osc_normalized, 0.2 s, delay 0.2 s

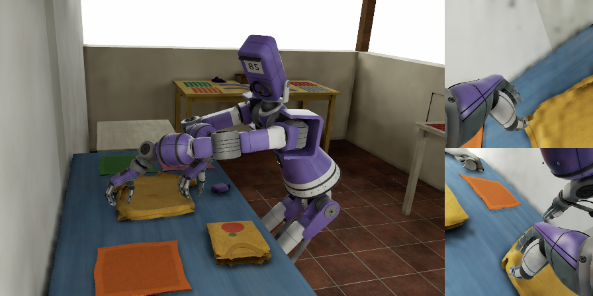R 440 112 877, 0 0 -100, 94 33 0, 36, tips 15 21 125, 21 72 125, 4 72 125, -12 73 122. L 715 117 877, 4 0 -100, -100 0 -4, 36, tips 15 -22 125, 21 -72 125, 4 -73 125, -12 -73 122. Base. Camera 746 1501 1560, -27 -91 -32, -96 27 5

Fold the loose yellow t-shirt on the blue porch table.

[-0.001, 0.011, -0.075, 0.006, -0.018, -0.114, 0.25, 0.000, 0.000, 0.000, 0.000, 0.000, 0.000, 0.000, 0.000, 0.000, 0.000, 0.000, 0.000, 0.001, 0.011, -0.076, 0.010, 0.014, 0.001, 0.23, 0.000, 0.000, 0.000, 0.000, 0.000, 0.000, 0.000, 0.000, 0.000, 0.000, 0.000, 0.000, 0.000, 0.000, 0.000]
